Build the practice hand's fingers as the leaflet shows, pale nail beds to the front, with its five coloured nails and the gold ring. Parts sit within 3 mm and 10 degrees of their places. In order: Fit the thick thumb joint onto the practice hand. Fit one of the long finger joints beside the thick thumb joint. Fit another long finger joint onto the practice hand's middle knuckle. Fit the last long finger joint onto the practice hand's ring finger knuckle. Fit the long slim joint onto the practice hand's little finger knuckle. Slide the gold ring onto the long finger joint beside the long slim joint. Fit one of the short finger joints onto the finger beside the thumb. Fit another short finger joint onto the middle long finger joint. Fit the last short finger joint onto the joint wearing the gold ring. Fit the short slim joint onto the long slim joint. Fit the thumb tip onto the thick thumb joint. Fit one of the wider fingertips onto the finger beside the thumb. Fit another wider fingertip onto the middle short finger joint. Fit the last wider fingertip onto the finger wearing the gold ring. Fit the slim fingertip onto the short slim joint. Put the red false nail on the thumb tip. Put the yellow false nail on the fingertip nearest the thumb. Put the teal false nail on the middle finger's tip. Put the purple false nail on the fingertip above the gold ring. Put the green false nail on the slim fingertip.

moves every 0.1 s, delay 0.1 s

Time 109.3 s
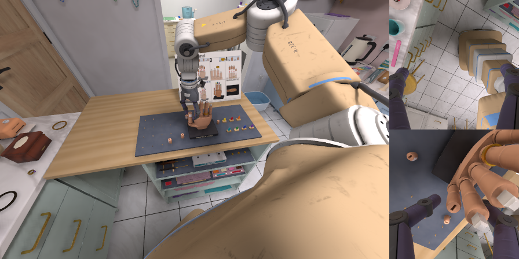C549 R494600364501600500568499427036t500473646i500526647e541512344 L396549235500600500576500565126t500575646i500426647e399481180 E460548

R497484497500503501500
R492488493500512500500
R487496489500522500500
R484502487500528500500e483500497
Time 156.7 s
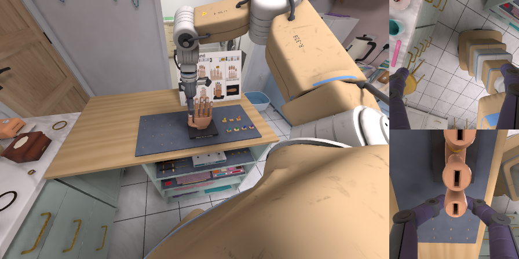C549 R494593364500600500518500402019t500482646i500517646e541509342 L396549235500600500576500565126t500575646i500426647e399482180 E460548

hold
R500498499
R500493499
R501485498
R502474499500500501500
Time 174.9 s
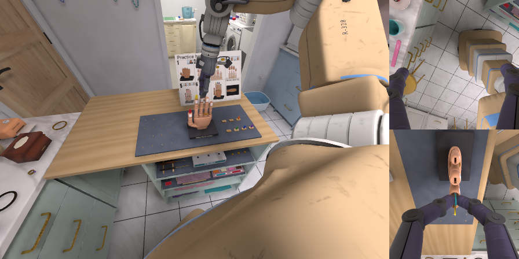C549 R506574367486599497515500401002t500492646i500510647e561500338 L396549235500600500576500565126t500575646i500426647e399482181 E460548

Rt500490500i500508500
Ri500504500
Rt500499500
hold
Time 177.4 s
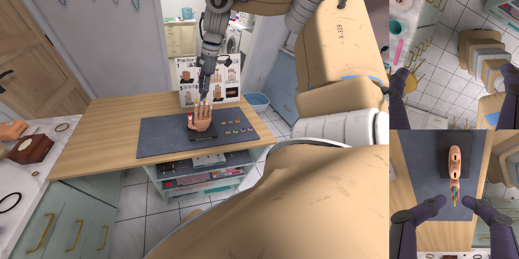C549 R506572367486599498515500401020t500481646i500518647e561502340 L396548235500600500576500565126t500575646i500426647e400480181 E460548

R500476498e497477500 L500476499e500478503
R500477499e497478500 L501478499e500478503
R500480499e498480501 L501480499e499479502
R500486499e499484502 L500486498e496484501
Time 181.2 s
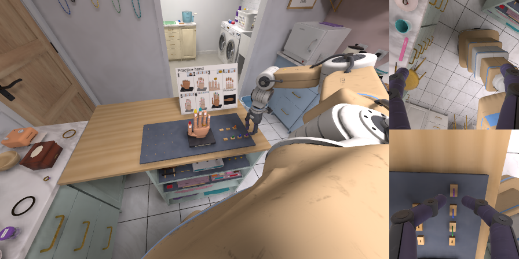C549 R575636372507600501518500402020t500481646i500518647e597539333 L395549236500600500576500565126t500575646i500426647e399481181 E460548

hold
hold
R500505498t500504500i500495500
R499512498
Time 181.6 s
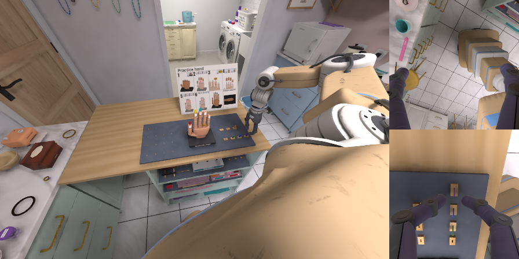C549 R575637372507600501518500402018t500482646i500517647e597539333 L395549236500600500576500565126t500575646i500426647e399481181 E460548

R499515499500499500500t500504500i500495500
R500513499t500504500i500495500
R500509499t500504500i500495500
R500505498t500504500i500495500
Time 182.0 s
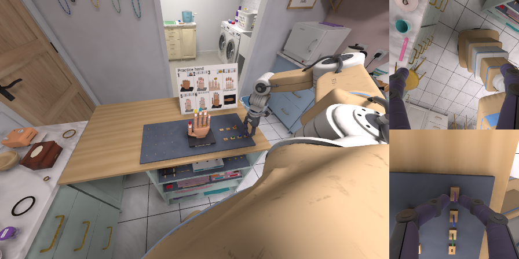C549 R575643372507600501519500402007t500488646i500511647e594540335 L395549236500600500576500565126t500575646i500426647e399481181 E460548

Rt500504500i500495500
Rt500504500i500495500
Rt500504500i500496500
R500497499t500502499i500495498
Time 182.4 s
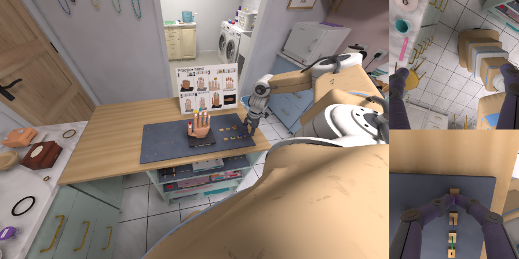C549 R575643372507600501519500402000t500491646i500508648e594540335 L395549236500600500576500565126t500575646i500426647e399481181 E460548

R500494499t500507496i500488493
R499489499t500511494i500481489
R496484498t500512494
R491480498i500482491
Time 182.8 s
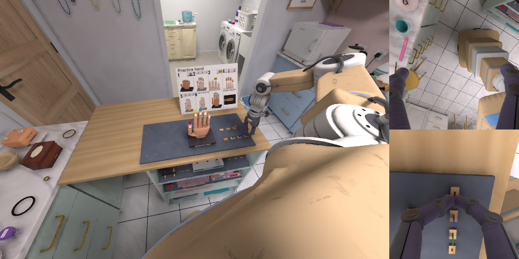C549 R574640372507600501519500402000t500492645i500506646e596540334 L395549236500600500576500565126t500575646i500426647e399481181 E460548

R480473498
R471467497
R464464497
R462464497
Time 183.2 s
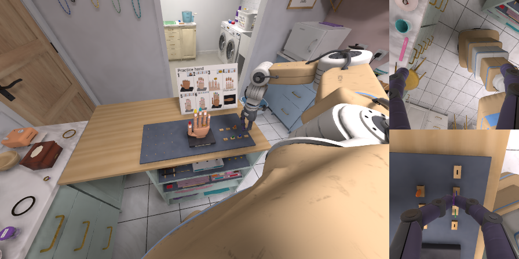C549 R563628371507600502519501402000t500492645i500506646e593537336 L395549236500600500576500565126t500575646i500426647e399481181 E460548

R460464497
R459465496
R458465496e470475514
R459465496e466467512
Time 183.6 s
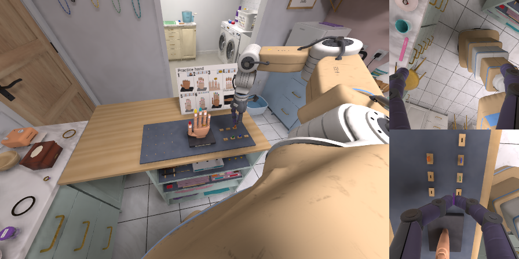C549 R547614370507600502519500402000t500492645i500506646e584530341 L395549236500600500576500565126t500575646i500426647e399481181 E460548

R459465497e465462508 L500499498
R459466497e462467506
R459467496e462469503
R458468496e460470500
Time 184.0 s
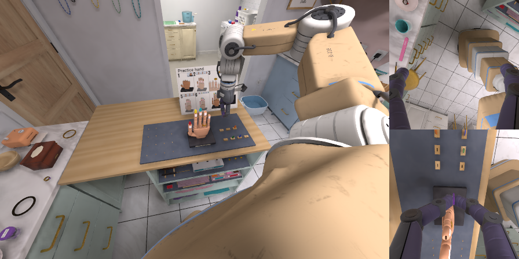C549 R530600369507600501519500402000t500492645i500506646e569516344 L396549236500600500576500565126t500575646i500426647e399481181 E460548

R458470496e460475498
R460473497e460477496
R468482497e468484496
R476489498e475491497
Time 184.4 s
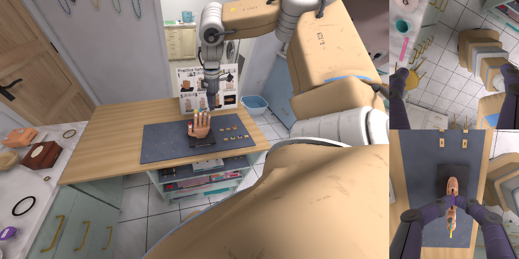C549 R514590368507600501519500402000t500492645i500506646e554506342 L396550236500600500576500565126t500575646i500426647e399481181 E460548

R488496498
hold
hold
hold
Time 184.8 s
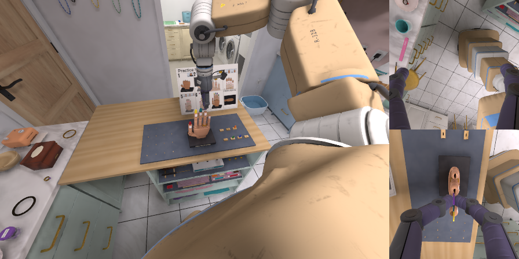C549 R511590368507600501519500402000t500492645i500506646e551505342 L396549236500600500576500565126t500575646i500426647e399481181 E460548

hold
hold
R501499498
R502499498
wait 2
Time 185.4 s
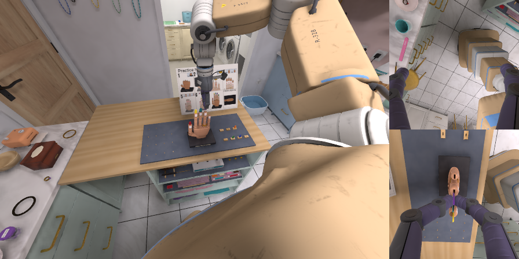C549 R511590368507600501519500402000t500492645i500506646e552506342 L396549236500600500576500565126t500575646i500426647e399481181 E460548

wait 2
R501501499
R501503498
R501505497
R501505498
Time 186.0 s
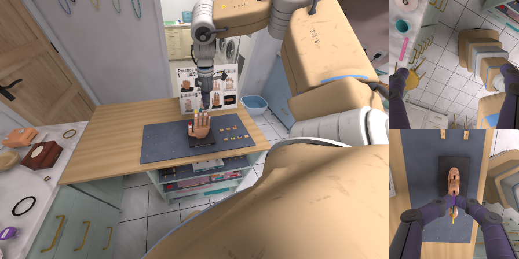C549 R511591368507600501519500402000t500492645i500506646e552506342 L396549236500600500576500565126t500575646i500426647e399481181 E460548

R501504499
R501504499
R501505498
R501505498
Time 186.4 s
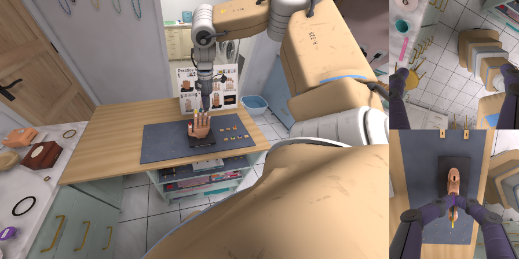C549 R511593368507600501519500402000t500492645i500506646e552508343 L396549236500600500576500565126t500575646i500426647e399481181 E460548

R501503499
hold
hold
R500499498
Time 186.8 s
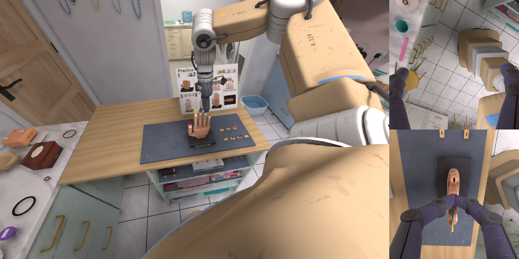C549 R511595368507600501519500402000t500493645i500506646e552508343 L396549236500600500576500565126t500575646i500426647e399481181 E460548

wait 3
R501499499t500507497i500489495
Rt500501499i500498499
Rt500498500i500502500
Rt500496500i500504500
